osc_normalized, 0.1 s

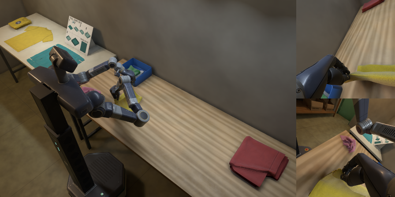R 364 -30 953, 1 -5 -100, -14 99 -5, 3, tips 15 35 125, 21 53 126, 4 52 126, -13 47 122, -28 49 109. L 558 5 953, 1 -5 -100, -70 71 -4, 0, tips 14 -39 125, 21 -53 126, 4 -51 125, -13 -47 122, -28 -49 109. Base. Camera -460 -1228 2305, 50 52 -69, 68 -73 -6

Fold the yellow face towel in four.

[-0.008, 0.057, -0.047, 0.000, 0.000, 0.000, 1.00, 0.000, 0.000, 0.000, 0.000, 0.000, 0.000, 0.000, 0.000, 0.000, 0.000, 0.000, 0.000, 0.000, 0.000, 0.000, -0.009, 0.057, -0.047, 0.000, 0.000, 0.000, 1.00, 0.000, 0.000, 0.000, 0.000, 0.000, 0.000, 0.000, 0.000, 0.000, 0.000, 0.000, 0.000, 0.000, 0.000, 0.000, 0.000, 0.000, 0.000]
